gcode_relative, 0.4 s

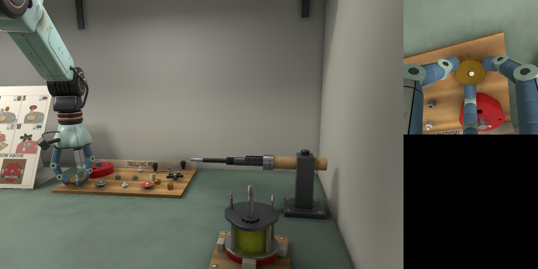R 550 319 28, 1 1 -100, 45 89 1, 34, tips 0 -25 147, 21 12 146, -22 12 146. Base. Camera -31 -373 309, 86 47 -20, 47 -88 -3

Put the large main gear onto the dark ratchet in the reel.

G91 G1 X0.0 Y0.0 Z13.8 A0.0 B0.0 C0.0 S19.3
M100 (index) 0.5 1.1 0.2
